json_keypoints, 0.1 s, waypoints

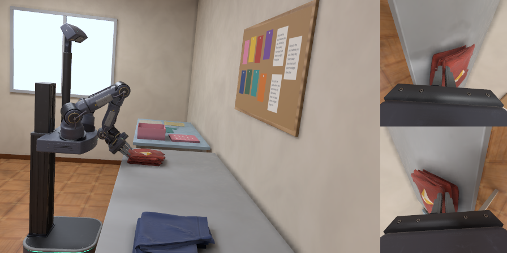R 403 -58 63, 75 17 -64, -65 0 -76, 7. L 403 101 62, 75 -17 -64, 65 0 76, 7. Base. Camera 561 -2178 642, 11 98 -16, 99 -10 10
{"right": {"points": [313.7, -78.9, 139.4, 412.3, -58.1, 72.9, 394.7, -58.0, 52.4]}, "left": {"points": [313.3, 121.9, 139.4, 411.7, 101.1, 72.5, 394.2, 101.1, 52.1]}, "base": [0.0, 0.0, 0.000]}

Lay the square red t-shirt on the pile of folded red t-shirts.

{"right": {"points": [308.6, -79.4, 134.6, 407.3, -58.6, 68.3, 389.8, -58.5, 47.8]}, "left": {"points": [307.7, 121.3, 134.0, 406.6, 100.6, 67.9, 389.3, 100.7, 47.5]}, "base": [-0.1, 0.4, 0.000]}
